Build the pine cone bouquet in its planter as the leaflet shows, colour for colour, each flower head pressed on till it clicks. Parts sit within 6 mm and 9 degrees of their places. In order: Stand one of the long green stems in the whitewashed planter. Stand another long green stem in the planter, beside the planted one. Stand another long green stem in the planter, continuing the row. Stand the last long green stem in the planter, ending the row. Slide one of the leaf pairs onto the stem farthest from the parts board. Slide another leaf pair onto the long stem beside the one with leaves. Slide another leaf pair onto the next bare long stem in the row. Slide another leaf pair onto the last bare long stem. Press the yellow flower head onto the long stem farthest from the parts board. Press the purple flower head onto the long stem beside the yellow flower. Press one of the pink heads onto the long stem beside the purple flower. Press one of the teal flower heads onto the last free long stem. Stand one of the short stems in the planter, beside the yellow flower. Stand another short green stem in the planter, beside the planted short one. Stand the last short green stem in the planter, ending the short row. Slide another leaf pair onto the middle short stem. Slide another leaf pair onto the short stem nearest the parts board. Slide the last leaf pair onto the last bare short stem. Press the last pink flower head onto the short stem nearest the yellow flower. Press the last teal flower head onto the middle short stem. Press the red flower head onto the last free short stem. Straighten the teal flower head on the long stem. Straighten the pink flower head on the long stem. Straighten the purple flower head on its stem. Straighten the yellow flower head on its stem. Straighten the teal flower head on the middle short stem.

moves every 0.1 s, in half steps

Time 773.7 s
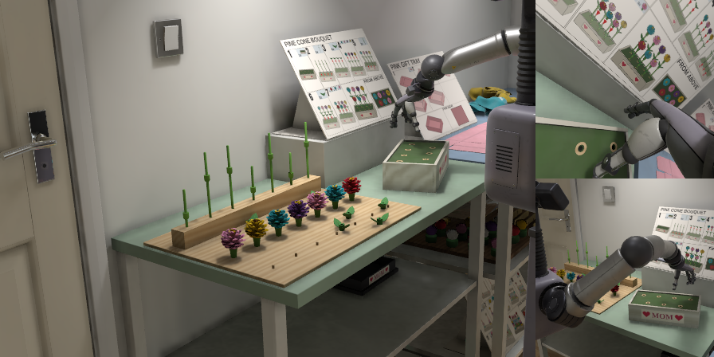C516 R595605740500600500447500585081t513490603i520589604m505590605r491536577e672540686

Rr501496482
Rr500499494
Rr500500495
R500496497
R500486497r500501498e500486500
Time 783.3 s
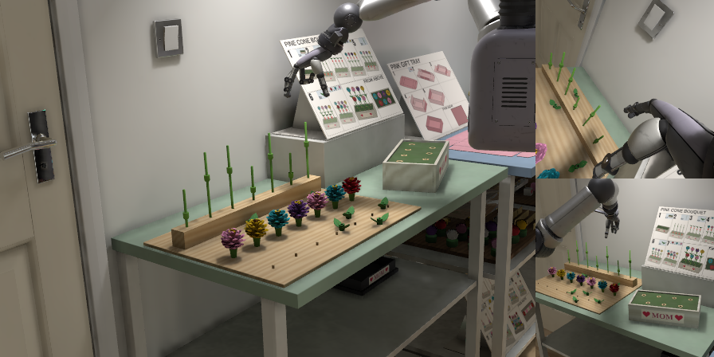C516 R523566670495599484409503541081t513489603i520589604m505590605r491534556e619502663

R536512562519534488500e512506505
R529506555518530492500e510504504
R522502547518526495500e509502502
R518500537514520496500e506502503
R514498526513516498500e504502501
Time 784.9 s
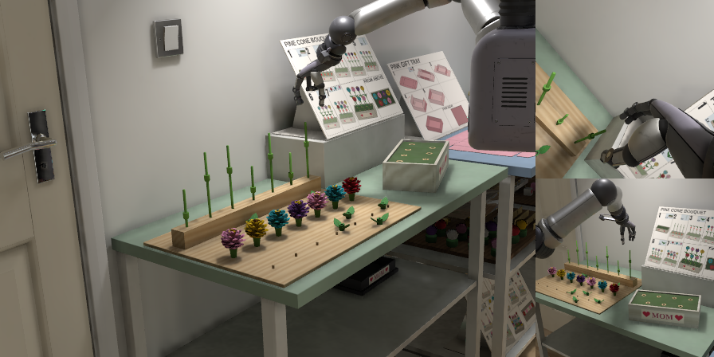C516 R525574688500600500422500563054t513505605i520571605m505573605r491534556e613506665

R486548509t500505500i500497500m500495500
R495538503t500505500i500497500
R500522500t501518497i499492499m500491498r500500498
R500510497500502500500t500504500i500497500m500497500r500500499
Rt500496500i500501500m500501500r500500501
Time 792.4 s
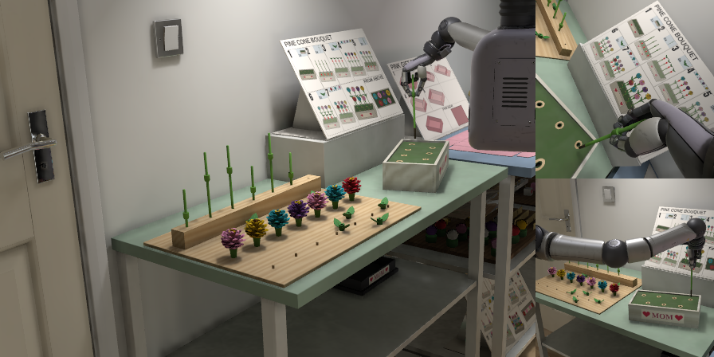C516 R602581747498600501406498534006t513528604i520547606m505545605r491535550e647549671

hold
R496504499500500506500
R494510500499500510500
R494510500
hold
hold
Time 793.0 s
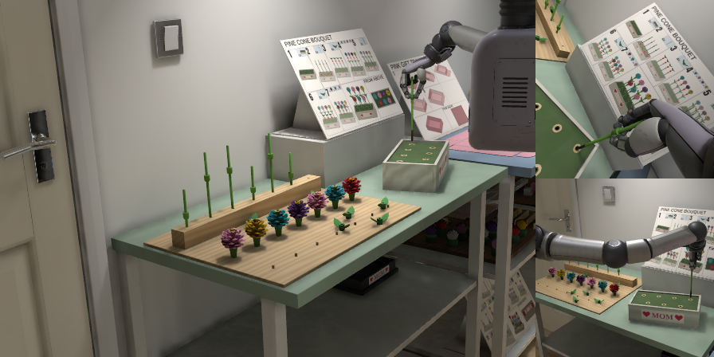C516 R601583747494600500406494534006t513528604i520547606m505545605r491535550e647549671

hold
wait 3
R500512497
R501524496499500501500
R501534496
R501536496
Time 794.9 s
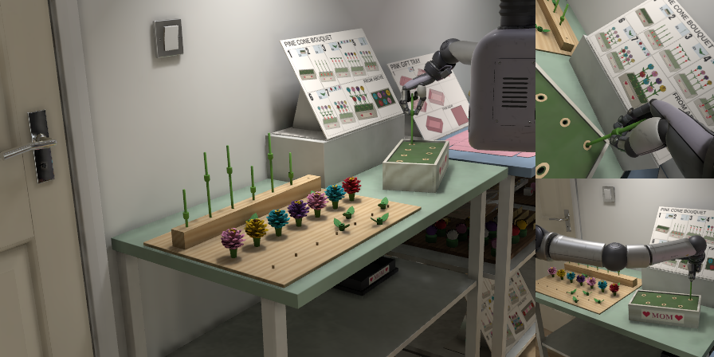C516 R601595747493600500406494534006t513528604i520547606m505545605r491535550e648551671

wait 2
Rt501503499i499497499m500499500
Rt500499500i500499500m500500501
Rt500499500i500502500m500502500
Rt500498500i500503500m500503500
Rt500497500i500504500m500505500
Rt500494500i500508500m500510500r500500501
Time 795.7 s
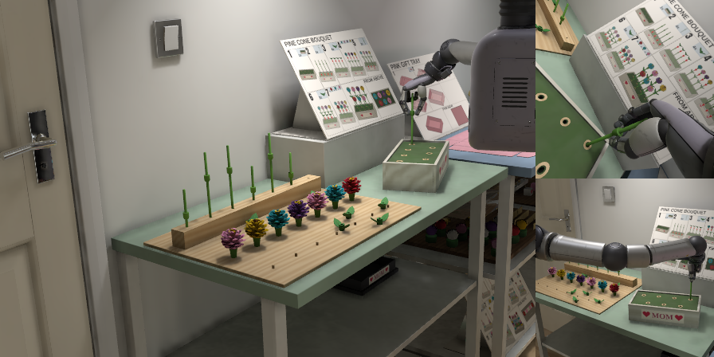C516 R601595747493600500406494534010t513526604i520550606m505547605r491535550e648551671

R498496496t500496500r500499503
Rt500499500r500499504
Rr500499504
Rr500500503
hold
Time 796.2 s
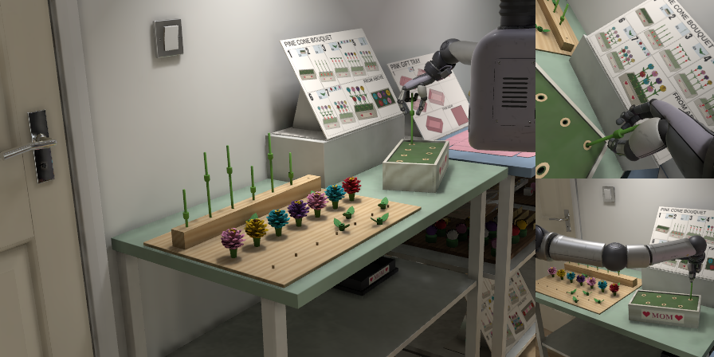C516 R601595747493600500406494534022t513522604i520557606m505556605r492534555e648551671

hold
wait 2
R500480497t500492500i499508500m500508500
R500458497t500490500i499510500m500510500
R500428497
R494406495
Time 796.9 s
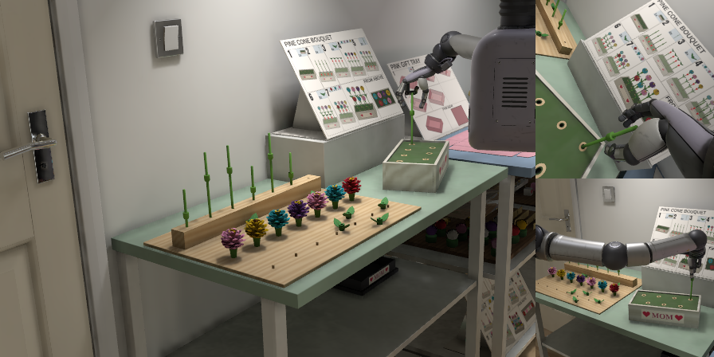C516 R601589747493600500406494534039t513514604i520566606m505565605r492534555e648550671

R479392481501502499500
R460390467
R436404445501504499500
R418422432500506500500
R405442420499506499500
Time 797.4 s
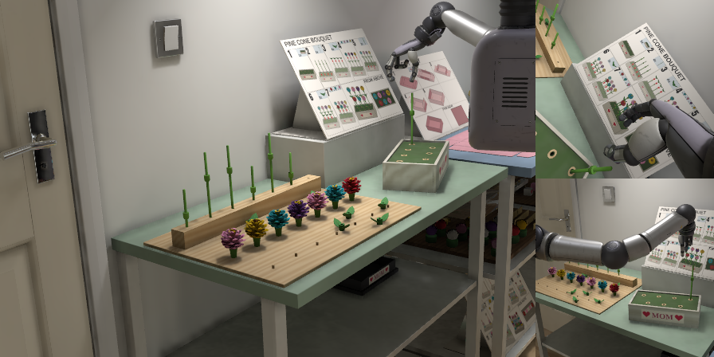C516 R591568739494600501407494537042t513512604i519567606m505566605r492534555e649549671

R398456416499508499500
R393466412499508499500
R392474411500510500500
R393480410499510499500
R392484411500512497500
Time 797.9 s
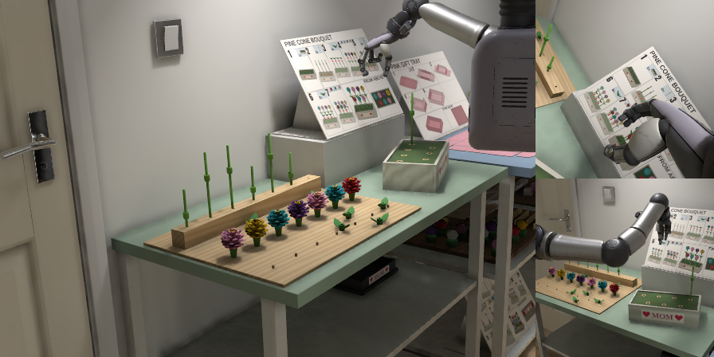C516 R571562723495600501409495542042t513512604i519567606m505566605r492534555e648548671

R392488411500512497500
R390492410499512499500
R390496410499514499500
R390498410499514499500
R390502410500514497500
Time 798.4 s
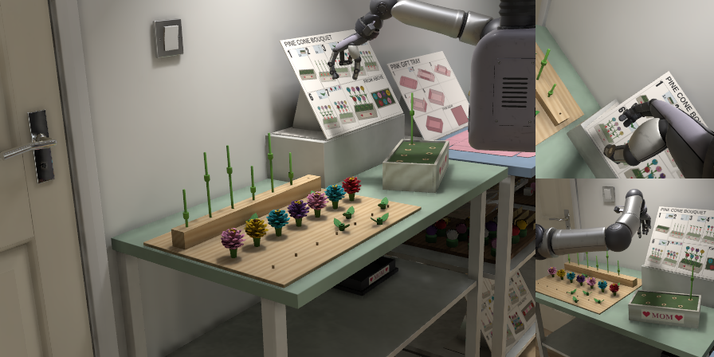C516 R547561702498600500414498551042t513512604i519567606m505566605r492534555e640538674

R390506410501512499500
R393510410501512499500
R393512410500512500500
R395516411499512499500
R393520412499510499500
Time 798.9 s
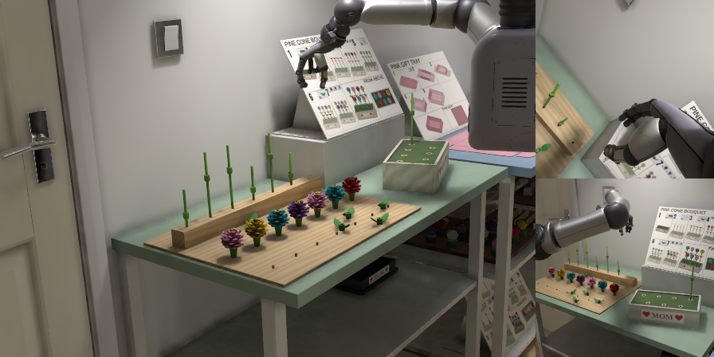C516 R527563686499600501419499558042t513512604i519567606m505566605r492534555e622524674

R393526412500508500500
R396532412500506500500
R399540415500506500500
R406550422500506500500
R426560436
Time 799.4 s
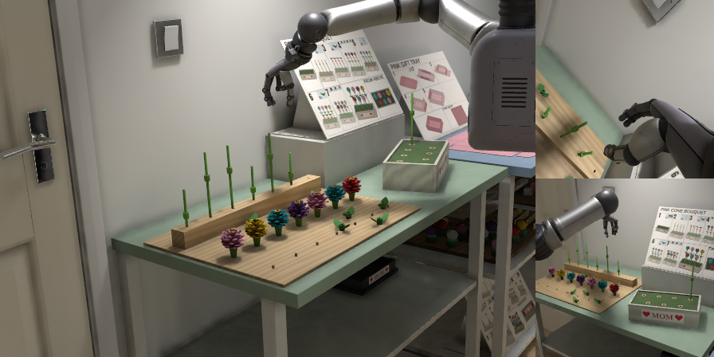C516 R504571667501600500422500563042t513512604i519567606m505566605r492534555e598516666

R448566453
R473562473e458524490
R489550488
R498532496
hold
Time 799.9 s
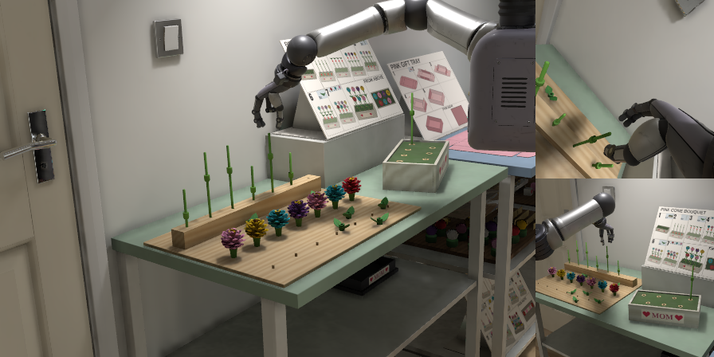C516 R499583662500600500422500563042t513512604i519567606m505566605r492534555e589520663

hold
hold
hold
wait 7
R503522497500502500500t500506500i500495500m500495500
R501548496
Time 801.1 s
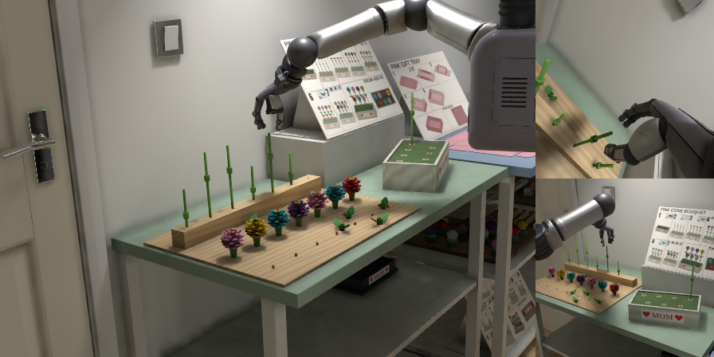C516 R499584662500600500423500563037t513515604i519565606m505564605r492534555e589520663

R501574496i500494500m500495500
R501584496t500504500i500493499m500495500
R500576497t500504500i500493499m500495500e483534501
R501558499i500494500m500495500e492530503
R501534499t500504500i500496500m500495500
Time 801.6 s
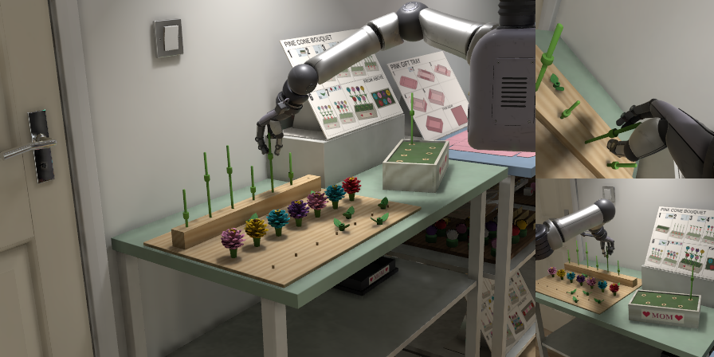C516 R499600662500600500423500564022t513521604i519555605m505556605r492534555e585526663

Rt500504500i500496500m500495500
Rt500504500i500495500m500494500
Rt500504500i500495500m500494500
Rt500504500i500495500m500494500
Rt499504500i500495500m500494500
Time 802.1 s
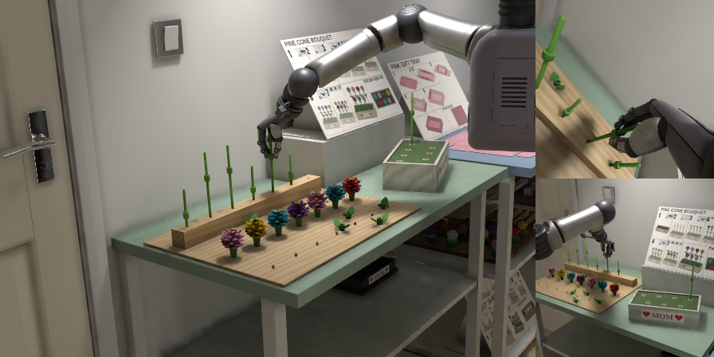C516 R499601662500600500423500564009t513526605i520549606m505548606r492534555e585527663

Rm500494500
Rt500502499i500498499m500499499
Rt501507498i499497498m500499498r500500499
Rt501506498i500498499r500500497
Rt501507498i500497499m500498499
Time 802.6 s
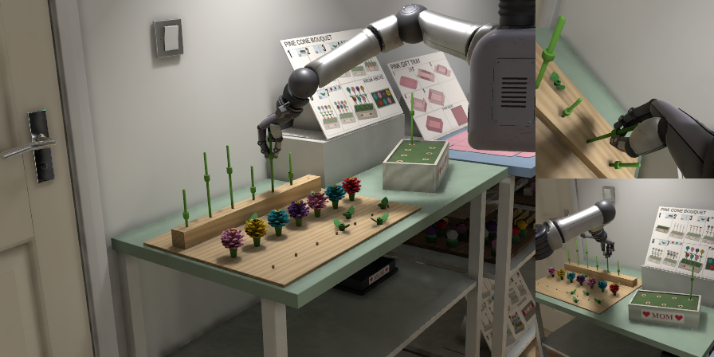C516 R499601662500600500423500564007t513528604i520548606m506546605r492534553e585527663

Rt501506499
Rt501505499i499495499r500501498
hold
hold
R501482496
R501464496
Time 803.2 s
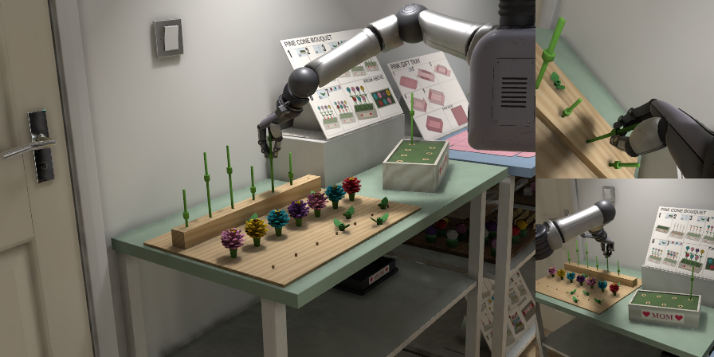C516 R499600662500600500423500564006t513528604i521548606m506545605r492535551e585527663

R503438497t501506498r500500499
R504418498
R509394502500498500500
R519378509t502506499e543460509
R541378523500496500500
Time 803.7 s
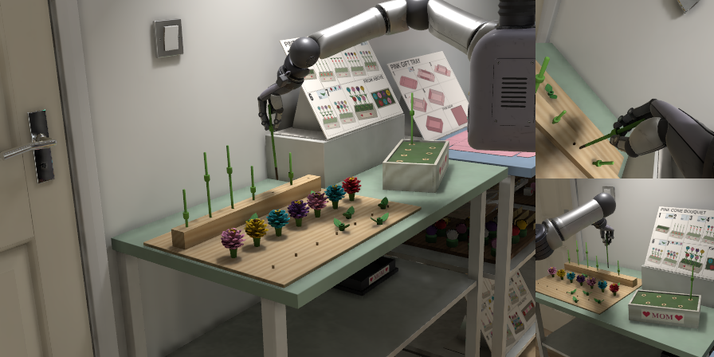C516 R500583663500600500423500563006t513528604i521548606m506545605r492535550e590520664

R563390538500494500500
R585412555500492500500
R600436565500492500500t501506498i498494498m500499500
R609458573500490500500
R613474574499490499500
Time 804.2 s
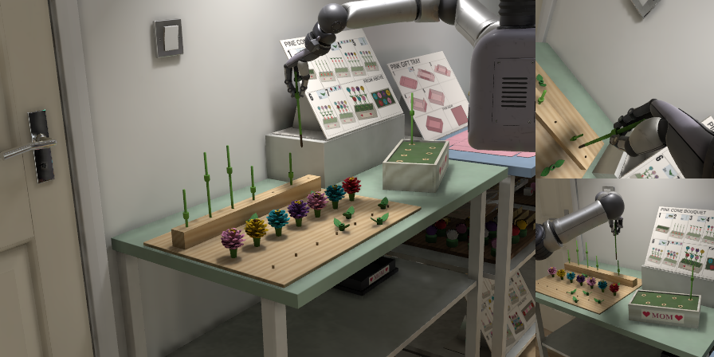C516 R517566675499600500419499559006t513528604i520548606m506545605r492535550e611518671

R615488576499488499500
R616494577500486500500
R615502579500486500500
R615504579500484500500
R615508579501484499500
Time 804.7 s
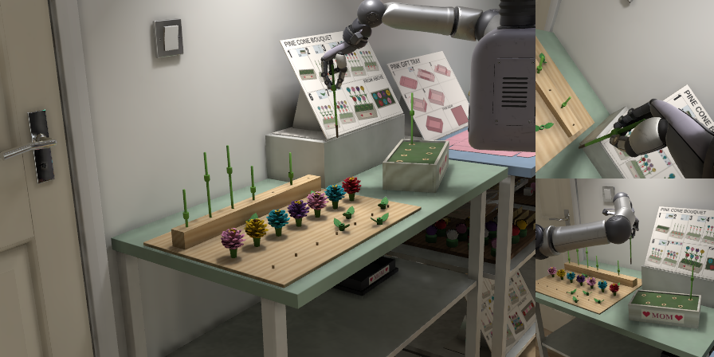C516 R540565691499600500414499551006t513528604i520548606m506545605r492535550e635533674

R616508577501484499500
R615510579501486499500
R615510579500486500500e555572477
R615512579500488500500e545562476
R615514579500488500500
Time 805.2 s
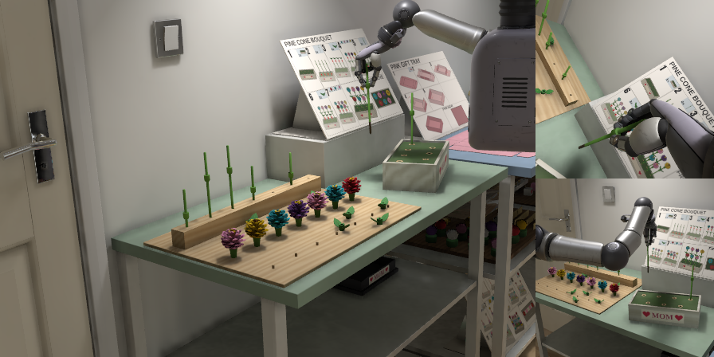C516 R566567710498600500409498541006t513528604i520548606m506545605r492535550e649550670

R615514579501490499500
R613516577501492499500
R612520576501494499500
R605526572500494500500
R587538559
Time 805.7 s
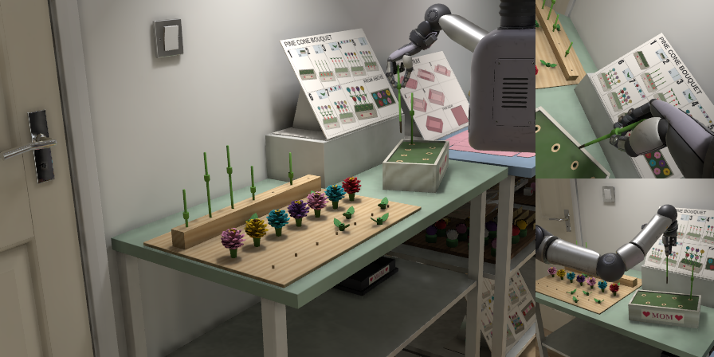C516 R590572727498600500407498536006t513528604i520548606m506545605r492535550e654557667

R563548543501496499500
R537550525
R516544512
R504528501
hold
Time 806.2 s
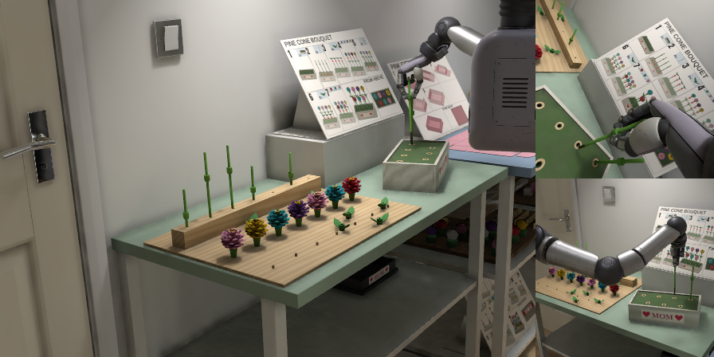C516 R596580731498600500406498535006t513528604i520548606m506545605r492535550e655560665

hold
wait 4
R496498499
hold
hold
hold
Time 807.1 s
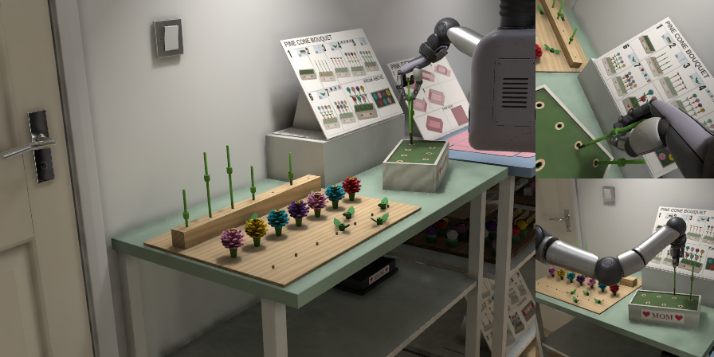C516 R596581731499600500406499535006t513528604i520548606m506545605r492535550e656560665

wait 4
R499502499500500503500
R499506499500500506500
R497510500499500507500e497518495
R499508501500500508500e497514497
Re497510497
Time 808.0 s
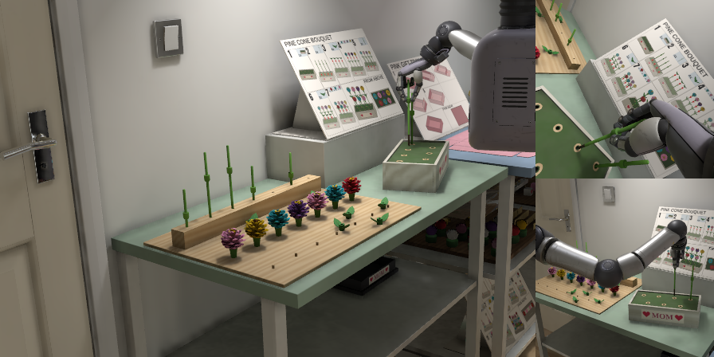C516 R595582732494600500406495535006t513528604i520548606m506545605r492535550e655562665

R499502499
hold
hold
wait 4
R499510499
R499524499
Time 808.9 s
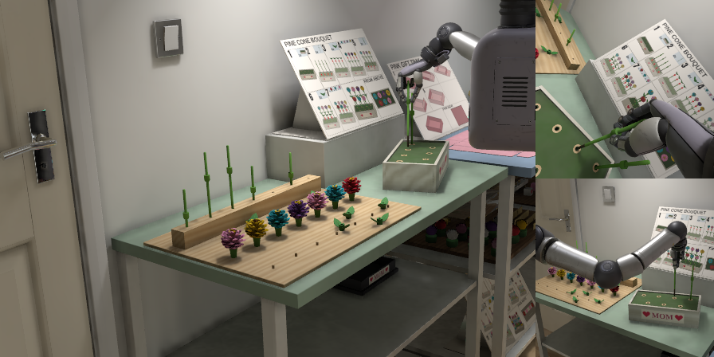C516 R595583732494600500406494535006t513528604i520548606m506545605r492535550e655562664

R500534497
R500536497
R500534497
R499530499
R499526499
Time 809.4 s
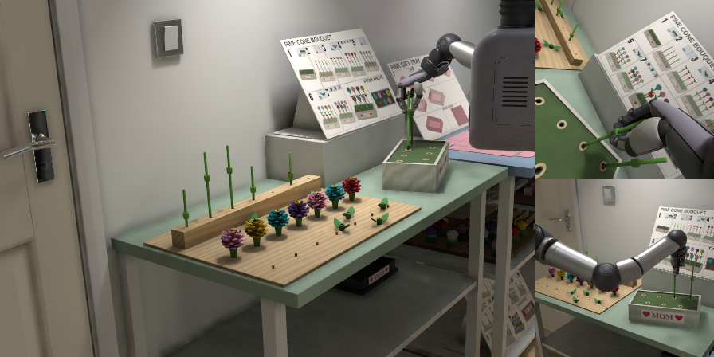C516 R595591732494600500406494535006t513528604i520548606m506545605r492535550e656565663

R499522499
R500518497
R500516497
hold
R499504499
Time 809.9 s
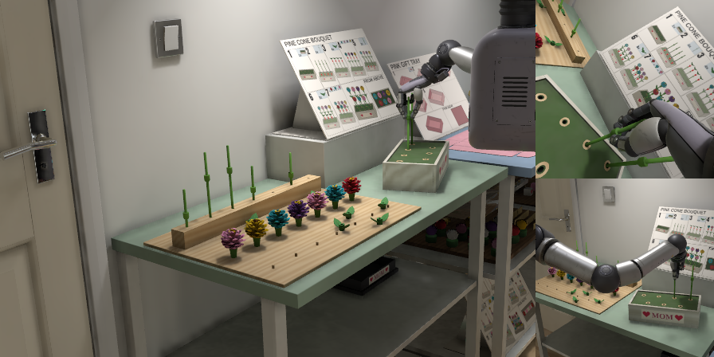C516 R595594732494600500406494535006t513528604i520548606m506545605r492535550e657566663

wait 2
Rt501505499i499496498
Rt500502500i500499500m500499500
Rt500499500i500501500m500501500
Rt500498500i500502500m500503500
Rt500497500i500503500m500504500
Rt500496500i500504500m500505500
Rt500494500i500508500m500509500r500499502
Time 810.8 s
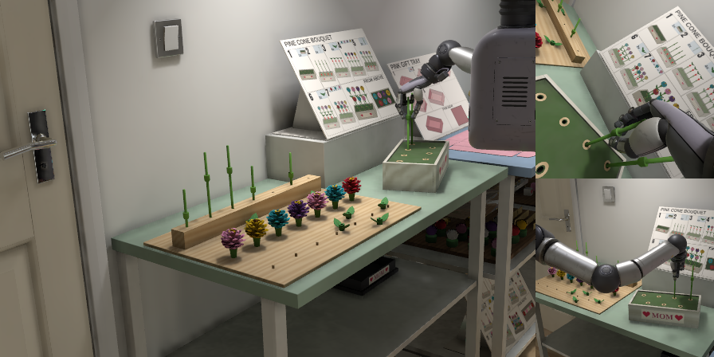C516 R595594732494600500406494535012t513525605i520551606m506548605r492535550e657565663

Rt500498500i500506499m500508500r500499504
Rt500499500i500503499r500499504
Rr500500503
Rr500500502
hold
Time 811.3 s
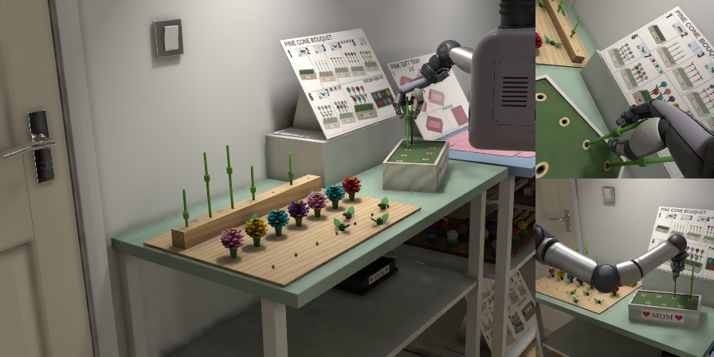C516 R595594732494600500406494535022t513522605i520557605m506557605r492534555e657565663

hold
hold
R499480499t500492500i500508500m500508500
R499460499t500490500i500510500m500510500
R499430499e492484512
R495410493
